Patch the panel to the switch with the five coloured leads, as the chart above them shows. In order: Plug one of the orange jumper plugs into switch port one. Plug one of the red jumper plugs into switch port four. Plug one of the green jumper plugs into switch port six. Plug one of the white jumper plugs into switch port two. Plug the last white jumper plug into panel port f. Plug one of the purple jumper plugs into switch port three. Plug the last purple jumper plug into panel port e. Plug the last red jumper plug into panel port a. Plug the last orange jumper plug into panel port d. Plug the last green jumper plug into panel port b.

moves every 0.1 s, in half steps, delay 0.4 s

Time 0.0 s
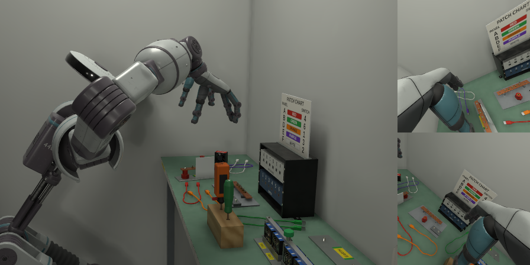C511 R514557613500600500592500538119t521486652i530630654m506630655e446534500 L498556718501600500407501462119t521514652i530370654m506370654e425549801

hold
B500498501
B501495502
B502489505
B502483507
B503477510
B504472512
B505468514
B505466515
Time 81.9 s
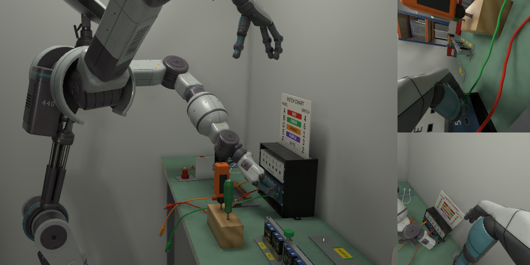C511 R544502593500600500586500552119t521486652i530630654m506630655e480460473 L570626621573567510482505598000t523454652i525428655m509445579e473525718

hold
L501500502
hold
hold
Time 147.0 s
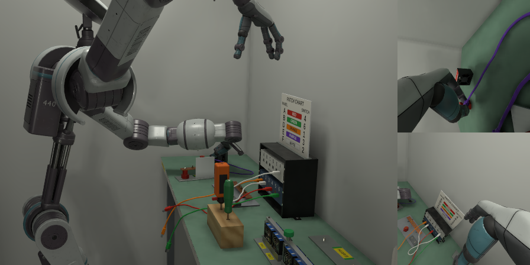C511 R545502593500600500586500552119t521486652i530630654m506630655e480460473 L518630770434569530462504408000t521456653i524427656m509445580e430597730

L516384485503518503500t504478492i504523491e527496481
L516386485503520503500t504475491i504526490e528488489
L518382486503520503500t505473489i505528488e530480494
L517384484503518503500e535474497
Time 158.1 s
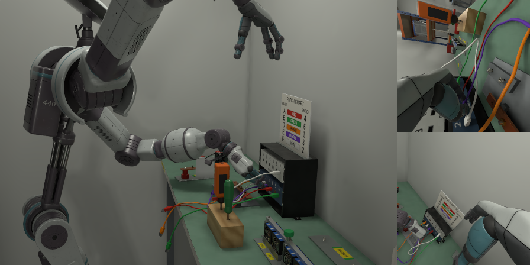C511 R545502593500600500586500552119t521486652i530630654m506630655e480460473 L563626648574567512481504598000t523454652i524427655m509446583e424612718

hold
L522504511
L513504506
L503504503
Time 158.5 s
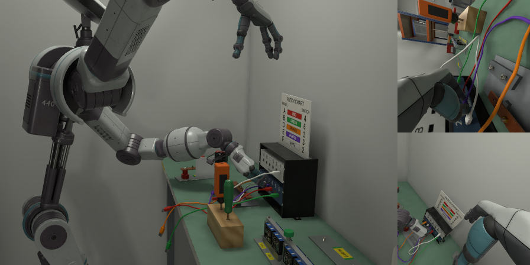C511 R544502593500600500586500552119t521486652i530630654m506630655e480460473 L565625648574567511482504598000t523454652i525427655m509445580e426611718

L498504501
L497502497
L497502497
hold
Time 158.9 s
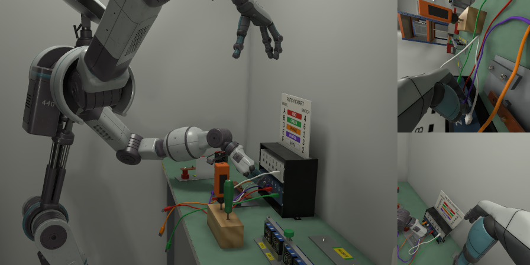C511 R544502593500600500586500552119t521486652i530630654m506630655e480460473 L565626648574567511482504598000t523454652i525427655m509444579e426611718

L500502500
L502502499
hold
hold
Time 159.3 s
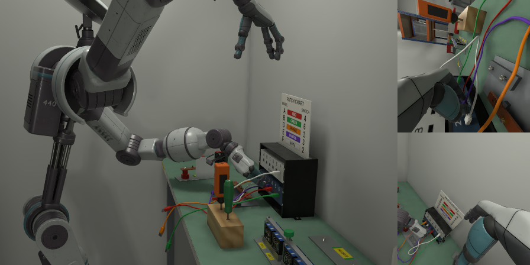C511 R545502594500600500585500552119t521486652i530630654m506630655e480460473 L565626648574566512481504598000t522454652i524427655m509444579e425612718

hold
Lt502480493i503521492
Lt500499500i500501500
Lt500501500i500499500
hold
Lt500500499i500499499
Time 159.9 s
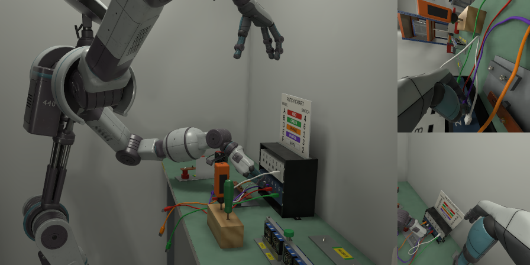C511 R545502593500600500586500552119t521486652i530630654m506630655e480460473 L565626648574566512481504598000t522454652i524427655m509444579e425612718

Lt500501500
Lt500503500i500496500
Lt501504499i500495500
Lt501505500i500494501
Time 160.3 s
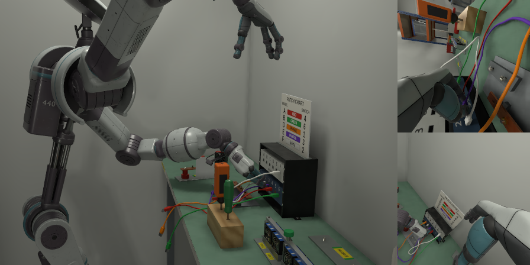C511 R545502593500600500586500552119t521486652i530630654m506630655e480460473 L564626648574566512481504598000t522456652i524426655m509444579e425612718

Lt500505500i499493501
L500496500t500506501
L496486500i499492501
L487470499500496500500t500507501i499492501
L477460501500490500500t500502501i499500500m499501513
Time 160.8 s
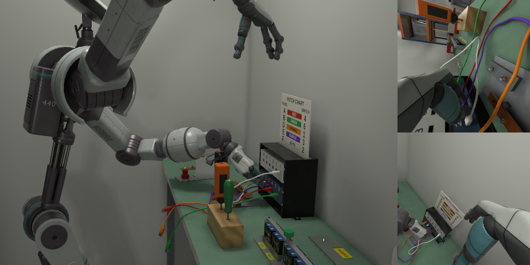C511 R545502593500600500586500552119t521486652i530630654m506630655e480460473 L565626648574566512481504598000t522456651i525426654m509444579e425612718

L467462503500484500500t500492499i501512498m500501511
L457474506501478502500t501480495i503523494m500500506
L453488512501470502500t500502501i500498501m500500505
L453500517501464502500t499508502i499492502m500500503
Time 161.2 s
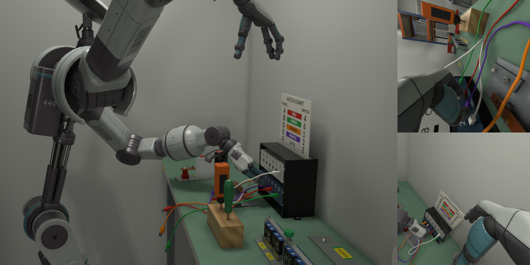C511 R545502593500600500586500552119t521486652i530630654m506630655e480460473 L563622648574566513479504598009t522462652i523418655m509444579e425612718

L453506521501460502500m500500504
L453508521503460501500
L453508521503460501500
L453510521503458501500
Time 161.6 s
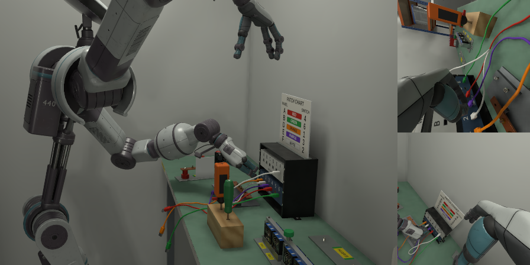C511 R545502593500600500585500552119t521486652i530630654m506630655e480460473 L554617650570567525463503593000t522454651i525429653m509446591e419616716

L453510523501458502500
L453510521501458502500
L453510523501460502500
L453510523501460502500
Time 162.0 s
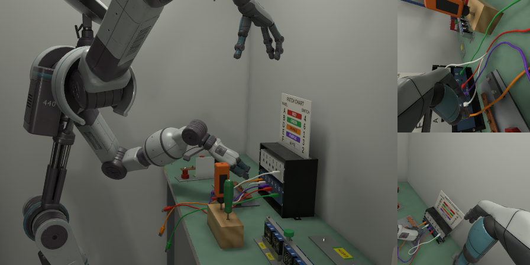C511 R545502593500600500585500552119t521486652i530630654m506630655e480460473 L544619655560568543439503579006t521461653i524423655m509446593e411625708

L453508523501458502500
L453510523503458503500
L455512522503460503500
L457514522501462504500e487518462
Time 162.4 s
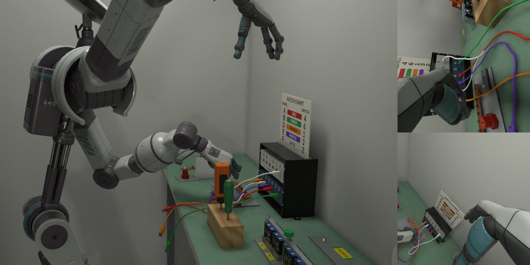C511 R545502593500600500586500552119t521486652i530630654m506630655e480460473 L534621661544569558420502559007t521461653i524423655m509446593e404632698

L463520519501466502500e493506488
L472528516501472502500e495500504
L481540512501478502500e492502501
L491548504501486502500
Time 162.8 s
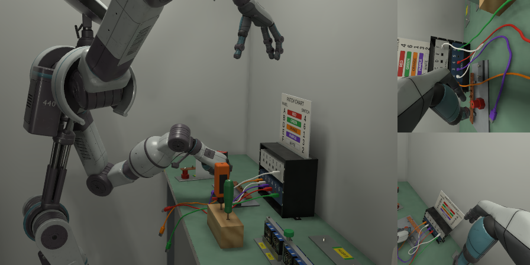C511 R545502593500600500586500552119t521486652i530630654m506630655e480460473 L523623666526569568406501535007t521461653i524423655m509446593e400637689

L496544500501492502500
L500532500
L500520500500498500500
hold
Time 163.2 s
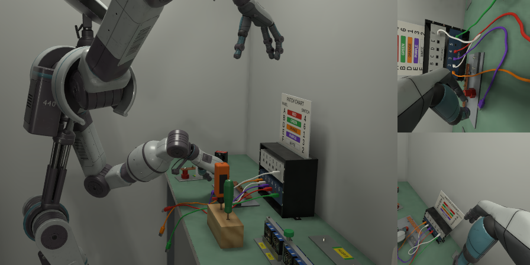C511 R545502594500600500586500552119t521486652i530630654m506630655e480460473 L517629669513569571401501517007t521461653i524423655m509446593e398639687

hold
hold
hold
Lt500502500i499498500
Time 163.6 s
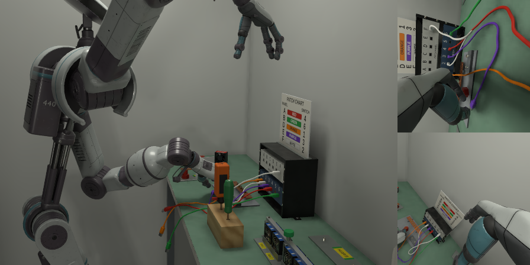C511 R545502593500600500586500552119t521486652i530630654m506630655e480460473 L517635669510569571401500514007t521461653i524423655m509446593e395640685

L497504503498498494500t500503500i499497500
L495506504494494490500
L491510506491494489500
L495508504494496491500
L498512501
L500514500
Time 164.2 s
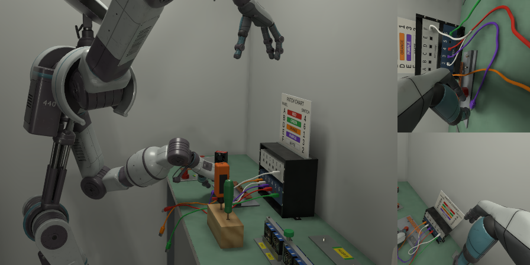C511 R545502593500600500586500552119t521486652i530630654m506630655e480460473 L517635669511569571401501514009t521463653i523421655m509445593e394640685

L500514500
L500512500
L499512498
L500512500
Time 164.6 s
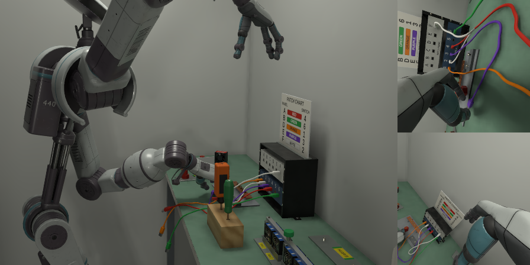C511 R545502593500600500586500552119t521486652i530630654m506630655e480460473 L516637670513572569401508510011t521464653i523420655m509445593e390641685

L502510499
L500500500
hold
hold
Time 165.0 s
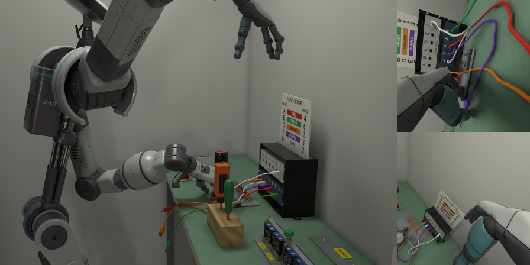C511 R545502593500600500586500552119t521486652i530630654m506630655e480460473 L516640670513572569401508511011t521464653i523420655m509445593e389641684

hold
hold
hold
hold
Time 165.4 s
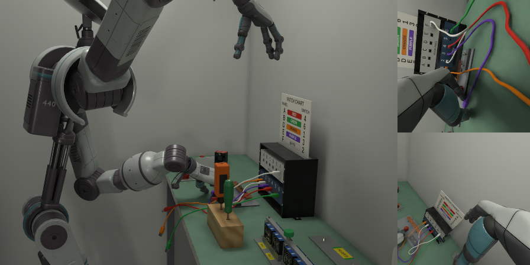C511 R545502593500600500586500552119t521486652i530630654m506630655e480460473 L516641670513572569401508511011t521464653i523420655m509445593e388641684

L502502499498498501500t500496500i500503500
L504504500t500495500i500504500
hold
Lt501496500i500504500
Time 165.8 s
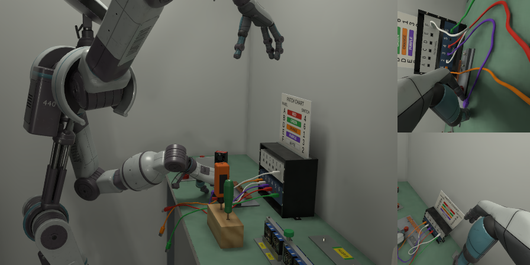C511 R545502593500600500586500552119t521486652i530630654m506630655e480460473 L516641670513572569401508511011t521464653i523420655m509445593e388641684

L500502500t501496500i500504500
Lt502496500i501504500
Lt502495500i501505500
Lt502495498i501505498m500500499
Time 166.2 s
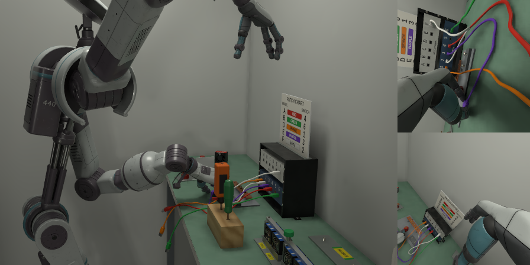C511 R545502593500600500586500552119t521486652i530630654m506630655e480460473 L516641670512572568401508510005t520460653i524424655m509445593e389641684

L500498500t503485495i503515494m500500496
L500492500t504476490i505525489
L500482500t503477492i504523491m500500496
L500474500t502485495i500516494m500500496
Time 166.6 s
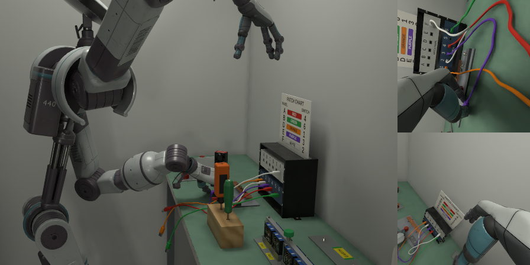C511 R545502593500600500586500552119t521486652i530630654m506630655e480460473 L516641670512572568401508510001t520458654i524427656m509445593e389641684

L500470500t504492498i497511496m500500496
L500468500m500500496
L500472500m500500496
L500480500t504489497i502510497m500500496
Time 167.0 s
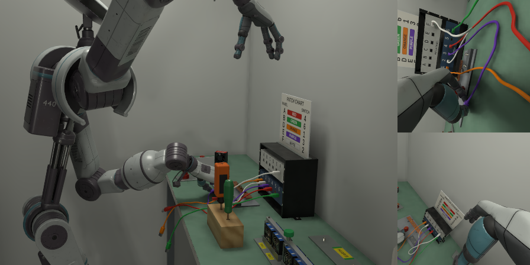C511 R545502593500600500586500552119t521486652i530630654m506630655e480460473 L516639670512572568401507510000t519455652i528428655m509445588e390641684

L501490502
Lt503489497m500500496
hold
hold
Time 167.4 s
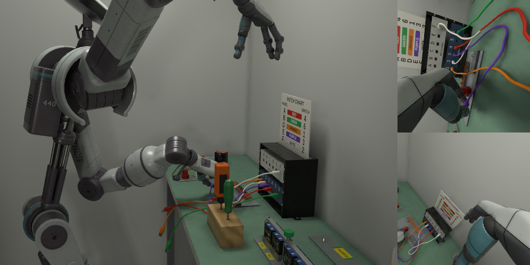C511 R545502593500600500586500552119t521486652i530630654m506630655e480460473 L516633670512572568401508510000t520457653i524428654m509445583e392641683

L500490500
L499476498
L501456497500504500500
L504442494500510500500e530490516
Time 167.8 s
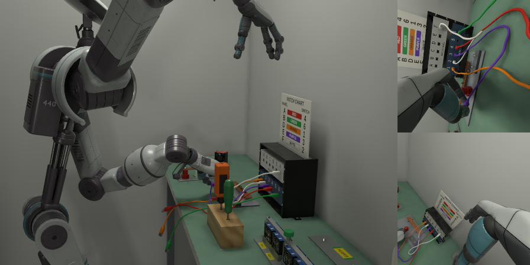C511 R545502593500600500586500552119t521486652i530630654m506630655e480460473 L516632670512572568401508510000t521457653i525428655m509445579e393641683

L509428490500518500500e538484524
L513420484500524500500e545482525
L517412478500530500500t502488497i501512496m500499500e550478527
L519410473500536500500t503485495i502515494e556474531
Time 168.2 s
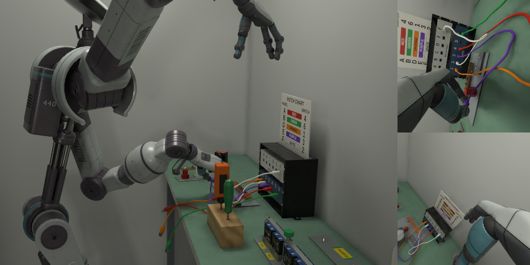C511 R545502593500600500586500552119t521486652i530630654m506630655e480460473 L517626670514572568401508512000t521457653i525428655m509445579e395640683

L522408469500538500500t503482494i503518493e559470534
L522412469500540500500t504480493i504520492e562464537
L526416468500540500500t504477492i504523491e567446564
L529428465500540500500t504475490i503525489e566440568
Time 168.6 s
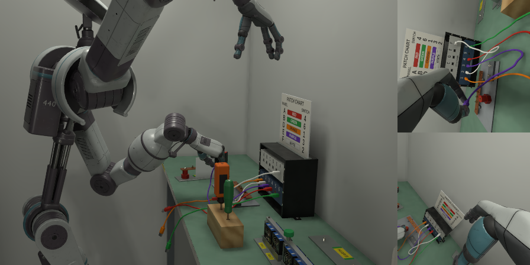C511 R545502593500600500586500552119t521486652i530630654m506630655e480460473 L520609666526572565405508529000t521457653i524428655m509445579e404637688

L537444457499540498500
L544466443498540501500
L553482433498540501500t506476491e546472507
L559494427499540498500e546454533
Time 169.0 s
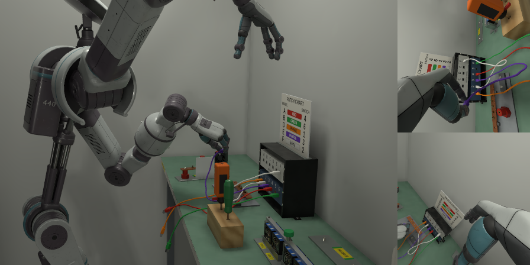C511 R545502593500600500586500552119t521486652i530630654m506630655e480460473 L525592659543571556416507554000t520456652i526428654m509444579e417629697

L558508429499540498500e538454536
L556516436497540499500e530468520
L550532443497540499500e515486505
L546546449497540499500e504494505
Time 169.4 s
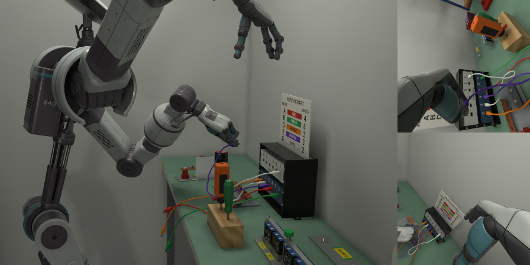C511 R545502593500600500586500552119t521486652i530630654m506630655e480460473 L535585646556571543434507575000t519456652i524428654m509444579e428620703

L541556462497534499500
L540556475497528499500
L540550488500520500500
L542538498500512500500
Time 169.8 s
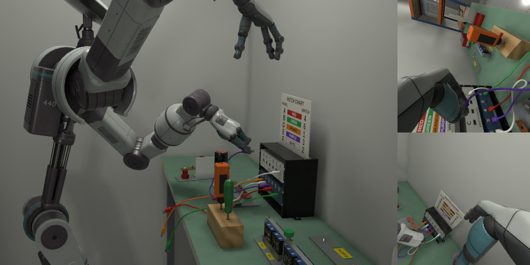C511 R545502594500600499586500552119t521486652i530630654m506630655e480460473 L546589633566570526457507590000t520456652i525428654m509444579e435613707

L540528503
L535524505497504499500t506478492i504522491
L526516507t505484495i502516494m500500499
L519512505t505491498i501510497
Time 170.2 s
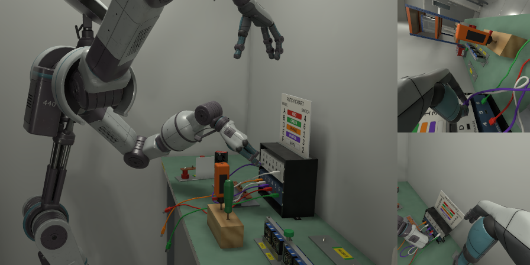C511 R545502593500600500586500552119t521486652i530630654m506630655e480460473 L555599628570570515473507596000t520456652i525428654m509444579e435612709

L510506503500500500500
Lt504490497
L500500500t503489497
hold
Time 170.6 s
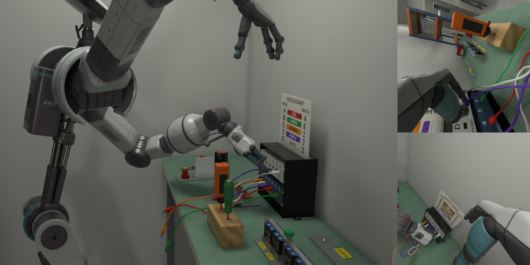C511 R545502593500600500586500552119t521486652i530630654m506630655e480460473 L561603629570570512475508597000t520456652i525428654m509444578e437611708

hold
hold
L502500499501500502500
L506500500502502506500
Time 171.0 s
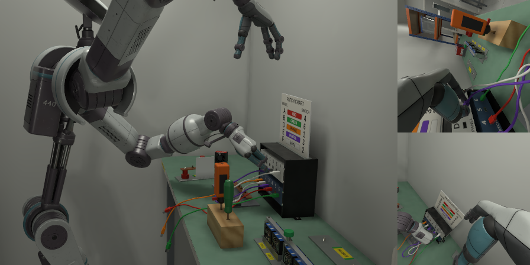C511 R545502593500600500586500552119t521486652i530630654m506630655e480460473 L562604629570570512475508597000t522457653i525428655m509444578e437611708

L510498498501502508500
L513498499500502506500
L511500500
L512500502
L510500503
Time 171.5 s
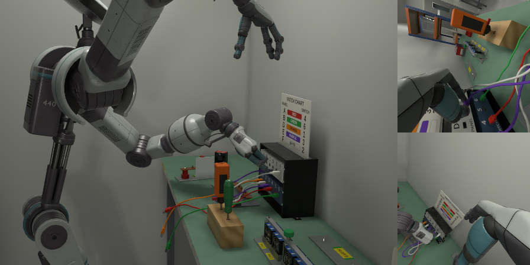C511 R545502593500600500586500552119t521486652i530630654m506630655e480460473 L563604629569571512476507597000t522457653i525428655m509444578e438610708

L507498501
L506498500
L507500501
L509500501
